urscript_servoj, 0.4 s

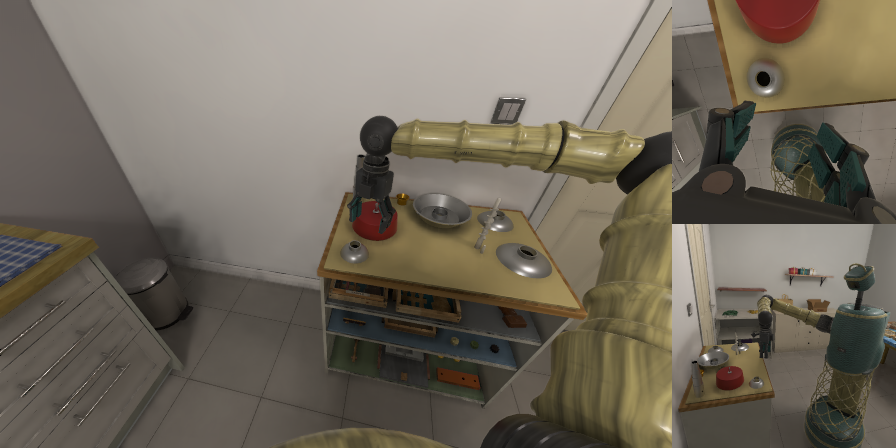R joints 125 64 63 117 106 87 -75, 633 -329 205, -1 2 -100, -83 -56 0, 80. Torso joints 568. Base. Camera 131 -33 630, 74 -29 -61, -36 -93 0
servoj([2.1734, 1.1088, 1.0968, 2.0385, 1.8489, 1.5172, -1.3101])
rq_move(73)
set_torso([0.568])
set_base([0.000, 0.000, 0.0000])

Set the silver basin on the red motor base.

servoj([2.1719, 1.1864, 1.0373, 1.9142, 1.7842, 1.5287, -1.3250])
set_base([0.000, 0.000, 0.0001])
